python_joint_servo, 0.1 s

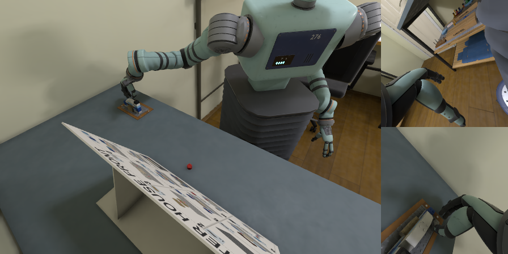R joints -41 20 68 129 80 -144 140, -26 -612 838, 0 0 -100, -71 -71 0, 22, tips 13 22 104, 20 56 105, 6 57 106. L joints -42 14 -13 120 5 -33 20, 174 250 571, -1 0 -100, -100 0 1, 81, tips 13 10 103, 18 -89 104, 3 -90 105. Torso joints 177. Base. Camera 692 -418 1286, -73 6 -68, 12 99 -4
right.servo_j([-0.720, 0.353, 1.191, 2.251, 1.401, -2.507, 2.447])
right.gripper.move(0.022)
right.move_thumb(0.013, 0.022, 0.104)
right.move_index(0.020, 0.056, 0.105)
right.move_middle(0.006, 0.057, 0.106)
left.servo_j([-0.735, 0.244, -0.224, 2.089, 0.091, -0.571, 0.358])
left.gripper.move(0.081)
left.move_thumb(0.013, 0.010, 0.103)
left.move_index(0.018, -0.089, 0.104)
left.move_middle(0.003, -0.090, 0.105)
torso.move(0.177)
base.move(0.000, 0.000, 0.000)

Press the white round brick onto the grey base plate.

right.servo_j([-0.720, 0.353, 1.190, 2.251, 1.400, -2.507, 2.446])
right.gripper.move(0.028)
right.move_thumb(0.013, 0.013, 0.106)
right.move_index(0.019, 0.067, 0.107)
right.move_middle(0.005, 0.048, 0.099)
